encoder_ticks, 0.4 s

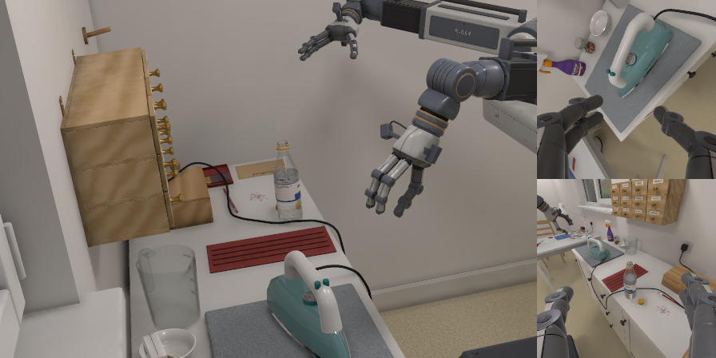R joints 51 98 107 72 -104 3, 525 -394 360, 59 74 -34, 79 -62 1, 126, tips 0 -75 146, 12 74 147, -12 74 147. L joints 23 103 71 7 -69 9, 625 386 276, 55 12 -83, -68 -51 -52, 61, tips 0 42 145, 12 -36 146, -12 -36 146. Torso joints 659. Camera 988 1544 867, -12 -91 -39, -98 18 -11
2625,3165,107,2863,863,2083,126,0,-75,146,12,74,147,-12,74,147,2311,3219,71,2124,1259,2155,61,0,42,145,12,-36,146,-12,-36,146,659

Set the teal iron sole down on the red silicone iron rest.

2625,3165,108,2864,862,2083,126,0,-75,146,12,74,147,-12,74,147,2165,3171,137,1910,1252,2138,62,0,40,145,12,-39,146,-12,-39,146,659
